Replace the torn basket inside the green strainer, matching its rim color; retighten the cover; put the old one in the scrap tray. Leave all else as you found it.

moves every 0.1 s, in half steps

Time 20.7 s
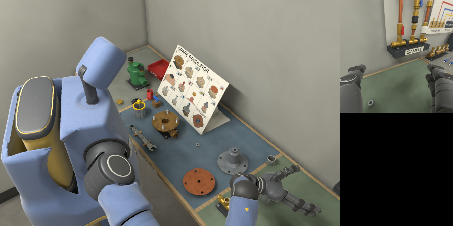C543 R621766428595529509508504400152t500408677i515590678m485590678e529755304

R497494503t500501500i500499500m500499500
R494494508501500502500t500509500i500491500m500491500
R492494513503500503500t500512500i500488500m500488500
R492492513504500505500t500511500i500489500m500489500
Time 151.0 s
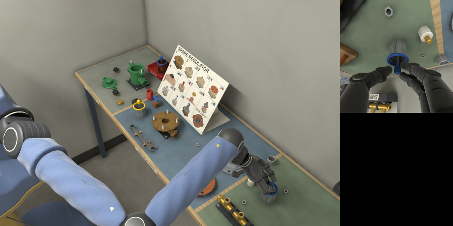C543 R596781445563577497505500600017t500479676i515519678m485518679e472720364

Rt500505500i500495500m500494500
Rt500505500i500494500m500494500
Rt500500501i500494500m500499499
Rt500504498i500497498m500496498
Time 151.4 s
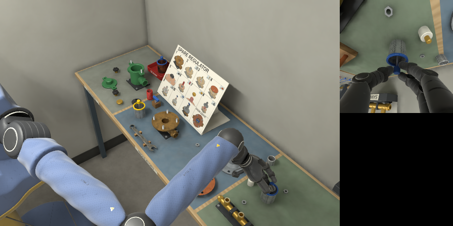C543 R596781445563577497504500600011t500482677i515515679m485515679e472720364

Rt500511495i500492496m500490496
Rt500515493i500491495m500489495
Rt500513494
R496488501t500513495m500490496
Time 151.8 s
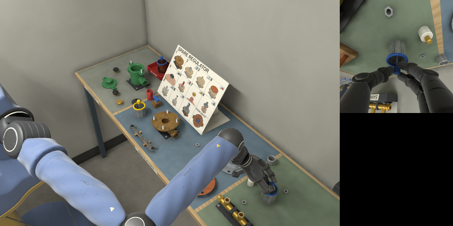C543 R596781445563577497505500600007t500484676i515514677m485513678e472720364

R496478501t500513495i500491497
R498466501
R498456501
R496454501t500514494i500489496m500488496
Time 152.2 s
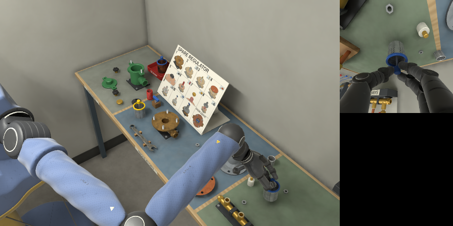C543 R596774445563577498504500600007t500484676i515514678m485513678e472718364

R496458501t500516493i500487495m500486495
R498468501t500517492i500486494m500485494
hold
Ri500487495
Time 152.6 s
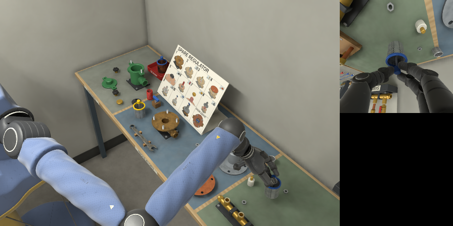C543 R596770445563577497504500600006t500484676i515513677m485513678e473717365

hold
hold
R496466499
R493438504
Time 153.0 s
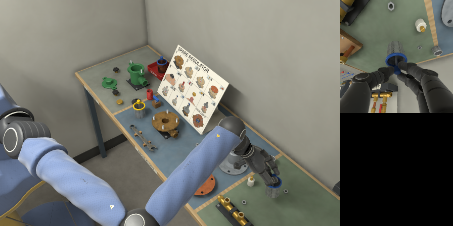C543 R596765445563577498504500600006t500484676i515513677m485513678e473716365

R483420518500498500500
R471422534498496501500
R467442542498494501500
R467466542498494501500
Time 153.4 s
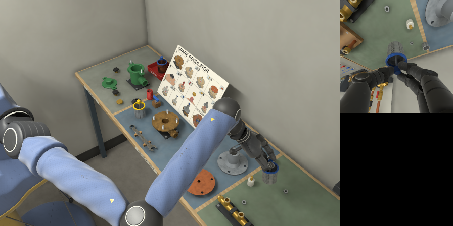C543 R590752452563577499501500600006t500485676i515513677m485513678e475711368

R467480540499494503500
R465480543501492502500
R461480548500492500500
R458482551500492500500e502474508
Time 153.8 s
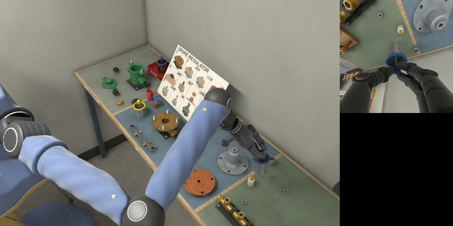C543 R583749462563578502496501600006t500485676i515513677m485513678e477708370

R455482556499490503500e503466510
R443476571499486503500e505458515
R435474579499486503500e509458522
R434474584501486502500e510460524
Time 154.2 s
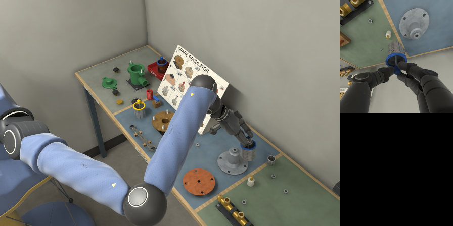C543 R572745477562578507486502599006t500485676i515513677m485513678e478698374

R433476586501486502500e510460526
R434476584501486502500e509458527
R433478585499484503500
R433480585499484503500
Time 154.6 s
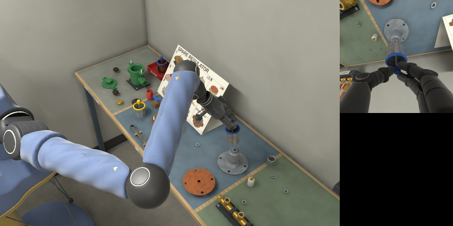C543 R558741496560579513476502597006t500485676i515513677m485513678e480687381

R433482586501484504500e510458539
R433484586501484504500e509454541
R433484586499484504500
R433490585499484504500
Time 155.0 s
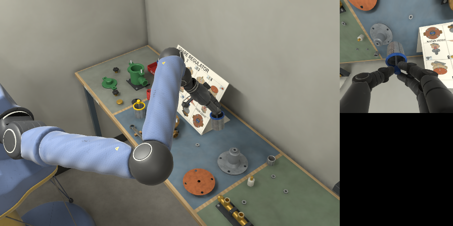C543 R544739515556580519465502594006t500485676i515513677m485513678e483676392

R433492586500484506500e511466549
R433494586500484506500e508460552
R433494586500484506500e508460556
R433494586502484506500e508468558
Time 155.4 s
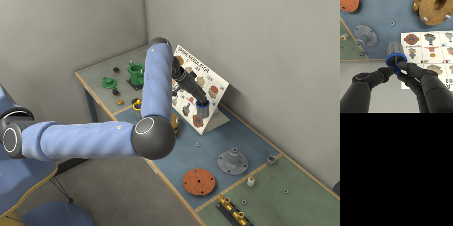C543 R530739534551583524455502589006t500485676i515513677m485513678e485665405

R433494586501484504500e509472556
R433496586501484504500e508472558
R433496586502484506500e507476561
R433496586502484506500e505478561
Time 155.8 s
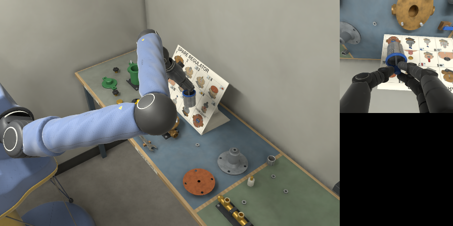C543 R516739553545584530445500583006t500485676i515513677m485513678e486657420

R433496586501482504500e505480561
R433494586501482504500e504482564
R435494586501484504500e504484564
R433496586503484503500e502486565
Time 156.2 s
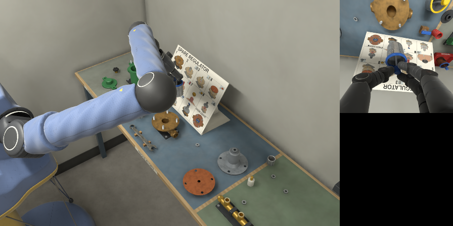C543 R502738573539585535435498576006t500485676i515513677m485513678e486651436

R433496585503484503500e502488565
R433496585503484503500e502490565
R435496586503484503500e500492565
R433496586503482503500e499496568
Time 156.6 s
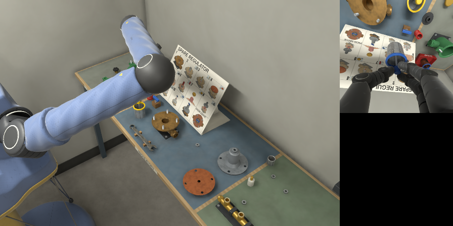C543 R488739592533585541427496568006t500485676i515513677m485513678e485646452

R433496586503482503500e497496568
R433496585505484503500e496498566
R433496586504484501500e495500569
R434496584504484501500e493502569
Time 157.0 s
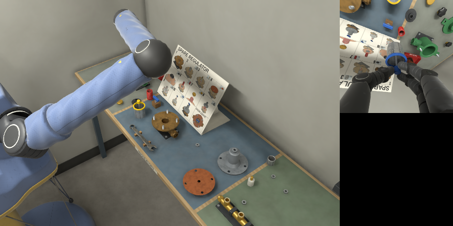C543 R474739611526585546419494558005t500485676i515513677m485513678e483644469

R435498586505484503500e492504568
R434496584505484503500e492506568
R434496584506484500500e490508568
R436498581506484500500e488510567
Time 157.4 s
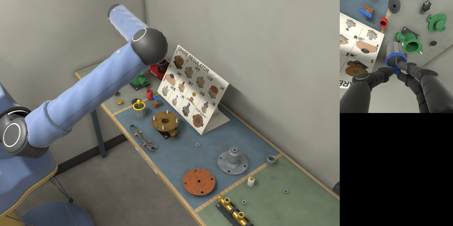C543 R460739630520584551413491548005t500485676i515513677m485513678e480643485

R438496576504486501500e487510563
R446496568504488501500e489510556
R454498559504490501500e491512549
R467510540502492499500e495514537
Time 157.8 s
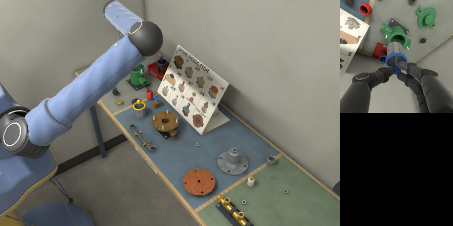C543 R449739644515583554409490541005t500485676i515513677m485513678e476644498

R478524524502494499500e502520527
R489526512e507520517
R495520504
R496510499
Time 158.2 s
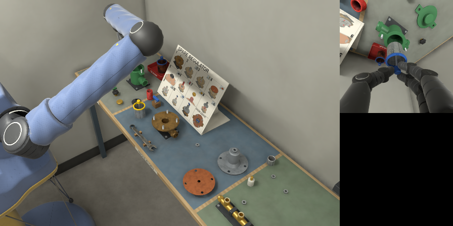C543 R448745646514582555408490539005t500485676i515513677m485513678e476647503

Ri500489495m500485493
R496498499
hold
hold
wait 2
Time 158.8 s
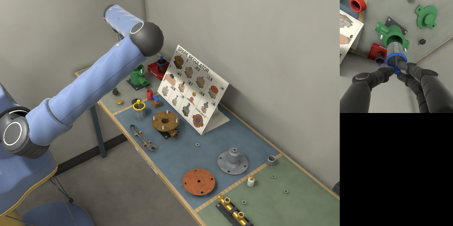C543 R447745646514582555408490539005t500485676i515513677m485512678e476647503

hold
hold
R497498499
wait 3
R496514501497500503500
R496532501493500504500
